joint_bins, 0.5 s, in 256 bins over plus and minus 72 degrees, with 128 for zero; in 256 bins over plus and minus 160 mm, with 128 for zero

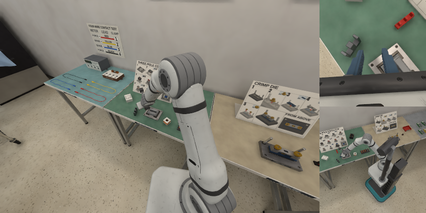R joints -37 32 112 100 0 77, 555 377 89, 47 36 -81, 65 -76 3, 35. Torso joints 504. Base. Head 9 46. Camera 3 162 687, 69 10 -72, 15 -99 0

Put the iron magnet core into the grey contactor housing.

120 130 125 117 114 158 75 128 128 128 128 128 128
